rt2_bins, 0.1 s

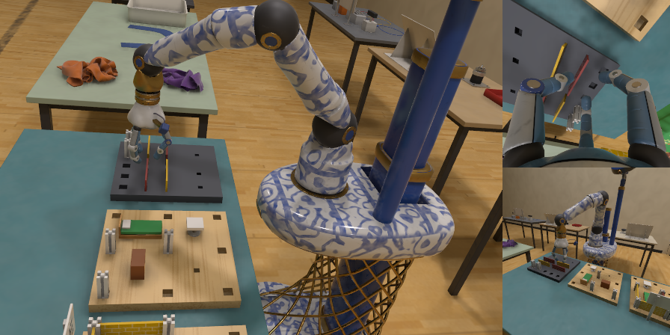R 526 -80 105, 2 2 -100, 100 -2 2, 44, tips 0 -30 146, 26 15 147, -26 15 146. Base. Camera 497 920 692, -22 -83 -51, -98 17 15

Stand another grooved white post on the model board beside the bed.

0 133 110 129 128 128 129 175 128 128 128 128 128 128 128 128 128 128 128 128
